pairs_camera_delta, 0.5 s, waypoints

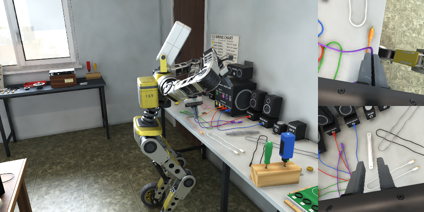R 399 -124 1412, 59 72 36, 18 32 -93, 23. L 244 69 1626, 17 97 -16, -96 13 -26, 2. Base. Camera 698, -4 -94 -33

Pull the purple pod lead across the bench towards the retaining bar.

R: position x=+0 y=+0 z=+0 | L: position x=-4 y=+59 z=+18 rotation rx=+1.4 ry=-0.4 rz=+0.1 grip=-2 | base forward=+0 left=+0 turn_left=+0.0
